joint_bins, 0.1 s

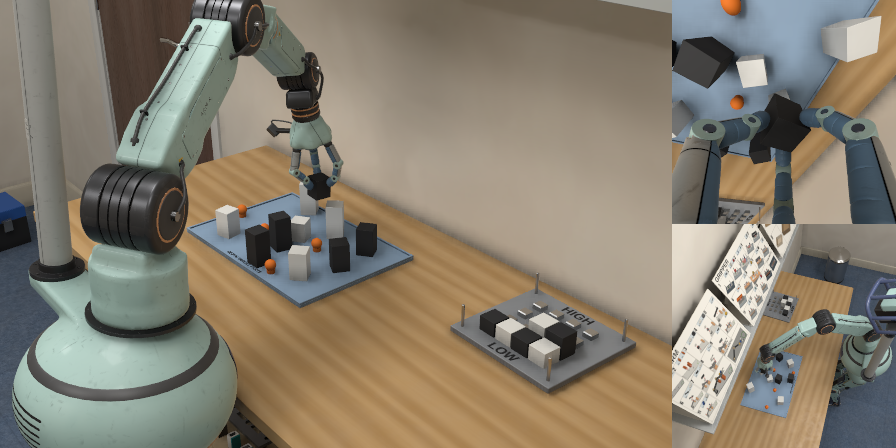R joints -33 49 73 -11 49 42, 555 331 143, 15 -2 -99, 99 -4 15, 36, tips 0 -24 145, 24 13 146, -23 13 146. Torso joints 315. Base. Camera -468 -1102 897, 54 72 -44, 79 -61 -3

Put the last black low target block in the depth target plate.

135 124 136 129 126 134 38 128 128 128 128 128 128 128 128 128 128 128 128 128
